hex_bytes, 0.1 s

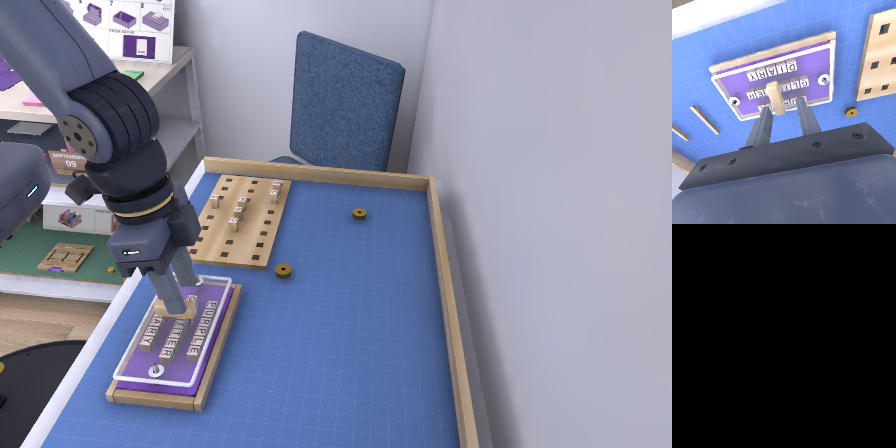R -166 420 414, 16 99 -2, 3 1 100, 36. Base. Camera 518, 3 60 80, 100 -5 0

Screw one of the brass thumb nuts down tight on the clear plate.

7468BC7F07F78216E0ABC800800800
